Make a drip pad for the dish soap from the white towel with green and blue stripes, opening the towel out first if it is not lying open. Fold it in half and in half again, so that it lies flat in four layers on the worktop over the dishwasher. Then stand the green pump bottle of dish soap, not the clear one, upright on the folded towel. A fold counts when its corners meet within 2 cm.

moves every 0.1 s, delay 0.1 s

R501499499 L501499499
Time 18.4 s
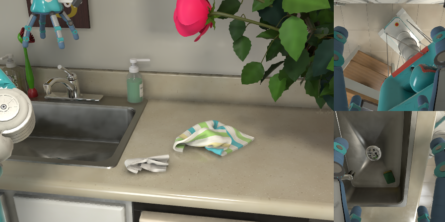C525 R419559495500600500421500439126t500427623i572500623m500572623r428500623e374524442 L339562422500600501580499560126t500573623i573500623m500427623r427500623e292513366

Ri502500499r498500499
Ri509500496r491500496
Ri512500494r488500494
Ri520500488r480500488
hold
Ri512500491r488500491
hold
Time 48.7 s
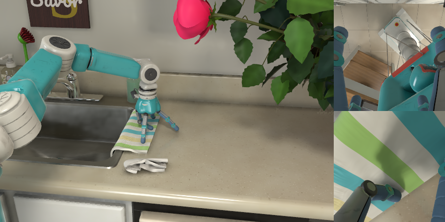C525 R489643518501600498599498487073t500511609i592500612m500598606r411500614e426569487 L339562422501600501580499560126t500573623i573500623m500427623r427500623e292513366

R532501495
R532501495500500499500
R532501495500500498500
R532501495
R532501494500500498500
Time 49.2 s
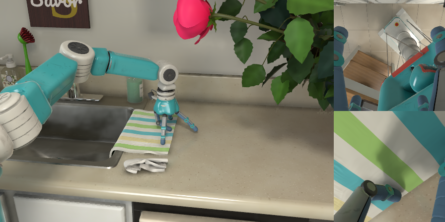C525 R503643516503600497599497487073t500511609i592500612m500598606r412500614e440573485 L339562422501600501580499560126t500573623i573500623m500427623r427500623e292513366

R532501494
R531500494501500498500
R531500494501500497500
R531500495500500497500i501500499
R531500495500500497500
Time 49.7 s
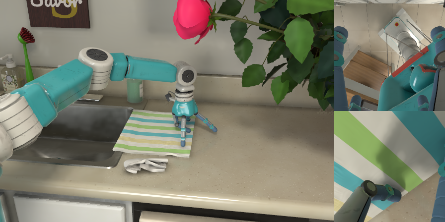C525 R519643513507600497599493487073t500511609i591500613m500598606r412500614e453577481 L339562422501600501580499560126t500573623i573500623m500427623r427500623e292513366

R532499494500500497500
R531499494500500497500
R531499494501500497500
R530498495501500497500
R521498496
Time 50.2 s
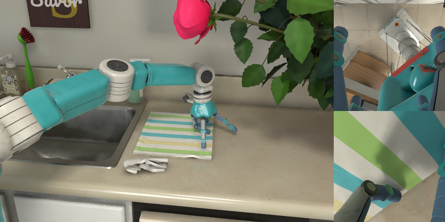C525 R537643510513599496598487487073t500511609i590500613m500598606r413500615e469583472 L339562422501600501580499560126t500573623i573500623m500427623r427500623e292513366

R510498498500500499500
hold
hold
hold
R500501499501500499500
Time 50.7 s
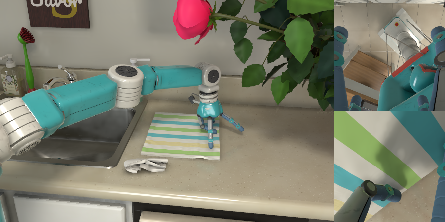C525 R538643509513599496598486487073t500511609i590500614m500598606r413500616e472584470 L339562422500600501580499560126t500573623i573500623m500427623r427500623e292513366

R500502499
R500503500500500498500
R501503500500500497500
R500503500500501497500
R500503499500501496500
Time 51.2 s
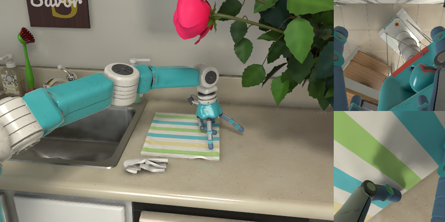C525 R538644509517598496597482486073t500511609i591500613m500598606r411500614e468584473 L339562422500600501580499560126t500573623i573500623m500427623r427500623e292513366

R500503498500503497500
R500502497501507498500
R501502495501511500500
R500502494501513500500
R500502493501515500500
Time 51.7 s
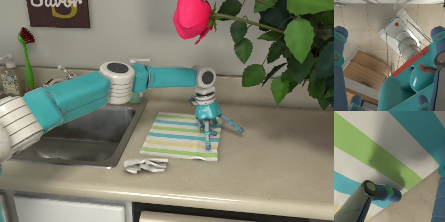C525 R538644507520598492594479473073t500511609i591500613m500598606r411500614e466583474 L339562422500600501580499560126t500573623i573500623m500427623r427500623e292513366

R499502493501516500500
R499502492501516501500
R498502492502516501500
R497502492502516502500
R496502492502516502500
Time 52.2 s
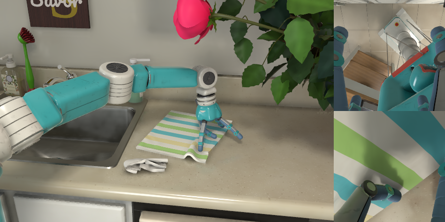C525 R536644502515598488582481445073t500511609i592500613m500598606r411500614e465583475 L339562422500600501580499560126t500573623i573500623m500427623r427500623e292513366

R496502492502516502500
R495502493502516502500
R494502492502516502500
R493502492503517502500
R491502491503516502500
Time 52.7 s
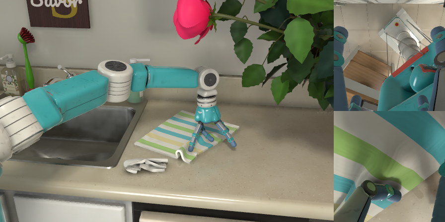C525 R533644498508599488563486423073t500511609i592500612m500598606r411500614e464582476 L339562422500600501580499560126t500573623i573500623m500427623r427500623e292513366

R489502491502516501500
R488502491502516501500
R487502491502516501500
R486502490502516501500
R485502489501516501500
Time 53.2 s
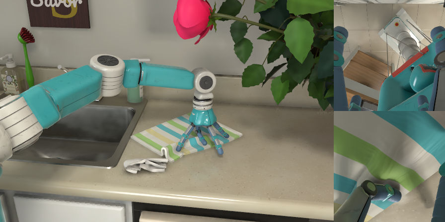C525 R527643493503599489541489410073t500511609i592500612m500598606r411500614e457579479 L339562422500600501580499560126t500573623i573500623m500427623r427500623e292513366

R484502488501516500500
R482502487500516500500
R481501486500516500500
R481501486500516500500
R481501487500516500500
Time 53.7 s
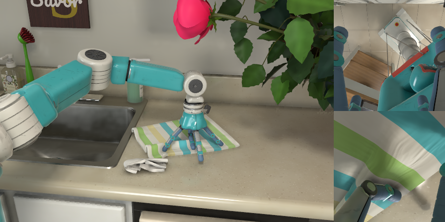C525 R517643486500600490511490401073t500511609i593500612m500598606r412500615e448576483 L339562422500600501580499560126t500573623i573500623m500427623r427500623e292513366

R481501487500516500500
R480501486500516500500
R480501486499516500500
R485501490499511500500
hold
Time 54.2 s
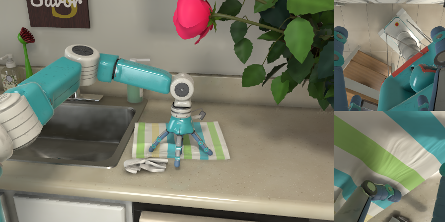C525 R509643480497600490487490401073t500511609i593500612m500598606r412500615e440574485 L339562422500600501580499560126t500573623i573500623m500427623r427500623e292513366

R498501499500501500500
hold
hold
R504501499
R509502498
R513502497499499500500
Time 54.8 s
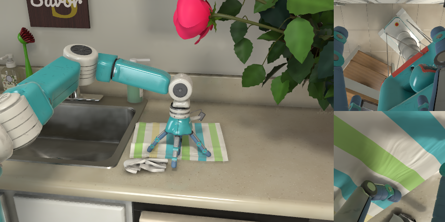C525 R510643480497599490487490401073t500511609i593500612m500598606r411500614e441574485 L339562422501600501580499560126t500573623i573500623m500427623r427500623e292513366

R513502496499498501500
R510502495500496501500
R506502494500494500500
R503502495500495500500
R501502497
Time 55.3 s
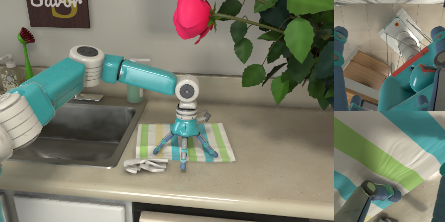C525 R514643478498599489494489401073t500511609i593500612m500598606r411500614e445575484 L339562422501600501580499560126t500573623i573500623m500427623r427500623e292513366

R501502499500499501500
hold
R500501499t500495504i503500497m500492507r495500496
R499490500t500469514m500465517r493500494
R497475502500502500500t500465514i503500497m500464516
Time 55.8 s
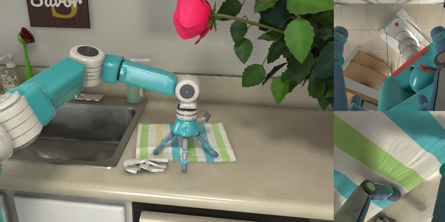C525 R514642478498599489495489401072t500503614i593500611m500589614r408500612e444574484 L339562422500600501580499560126t500573623i573500623m500427623r427500623e292513366

R493473504501507500500
R489481505502513500500m500483502
R487489508502517499500m500487500
R486493509502518499500m500488500
R484494509503518499500m500487500
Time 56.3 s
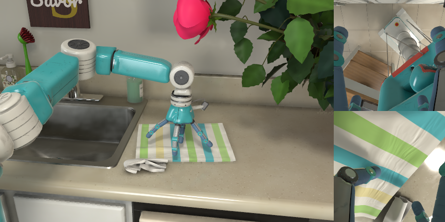C525 R507633482497600494468493406063t500476623i593500612m500552623r404500608e438570485 L339562422500600501580499560126t500573623i573500623m500427623r427500623e292513366

R484493509503518498500m500487501
R485493510502518499500m500488500
R485494510502518499500m500488500
R485495509502518499500m500488500
R484495509502517499500m500488500
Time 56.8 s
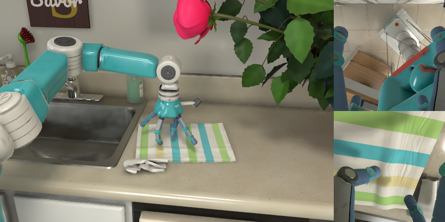C525 R498630487499600499438498422046t500476623i593500612m500535623r404500608e428568486 L339562422500600501580499560126t500573623i573500623m500427623r427500623e292513366

R484496509502517499500m500488500
R486498508501518500500t500505498i503500497m500494498r500500501
R487499508500518500500t500500499m500501500
R487500509500518500500t500499500m500498500
R487501508500518500500
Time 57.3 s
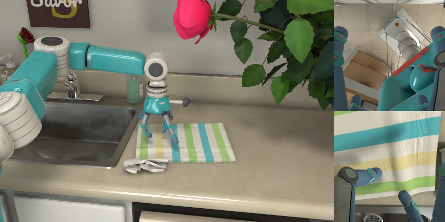C525 R491630492500600500417500444038t500477622i592500612m500528623r404500608e420569487 L339562422500600501580499560126t500573623i573500623m500427623r427500623e292513366

R487501508500518501500m500496500
R487501508500518501500
R487501508500518500500m500499500
R486501508500518500500r500500499
R487500509500518500500
